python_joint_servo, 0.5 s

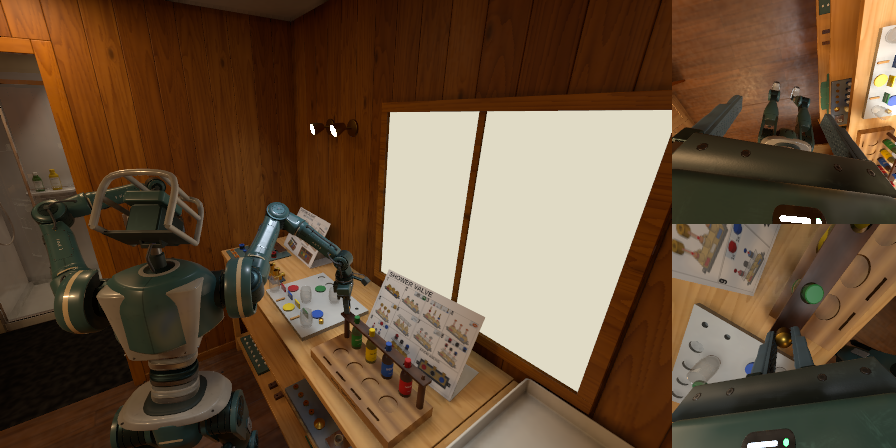R joints 119 13 105 117 -107 -55 -12, 187 -571 178, -3 -8 -100, -94 34 0, 21. L joints 136 30 -104 94 -50 98 -118, 400 116 435, 0 0 -100, 0 -100 0, 110. Torso joints 467. Base. Camera -795 -366 893, 93 -15 -34, -16 -99 0
right.servo_j([2.070, 0.234, 1.826, 2.035, -1.863, -0.960, -0.214])
right.gripper.move(0.021)
left.servo_j([2.378, 0.529, -1.823, 1.642, -0.874, 1.706, -2.068])
left.gripper.move(0.110)
torso.move(0.467)
base.move(0.000, 0.000, 0.000)

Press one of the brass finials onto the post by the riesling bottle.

right.servo_j([2.041, 0.264, 1.875, 2.020, -1.819, -0.928, -0.231])
right.gripper.move(0.000)
left.servo_j([2.377, 0.520, -1.823, 1.635, -0.874, 1.706, -2.067])
